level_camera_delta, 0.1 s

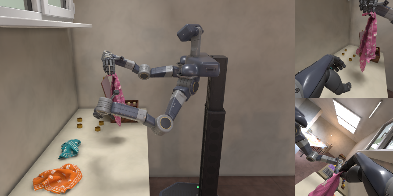R -214 260 1386, 17 74 -65, 19 -67 -72, 0, tips 13 41 125, 22 49 125, 6 52 126, -13 47 122, -28 49 109. L -222 471 1200, 29 76 59, 78 17 -60, 50, tips 15 -14 124, 21 -79 125, 4 -79 125, -12 -80 121, -28 -82 109. Base. Camera 1542, 0 29 96, 100 0 0

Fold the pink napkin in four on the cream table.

R513501500501493500500t507543475i497477488m499487493r500500500l500501500 L493499523500510500501t500500500i500500500m500500500r500500500l500500500 B500500500
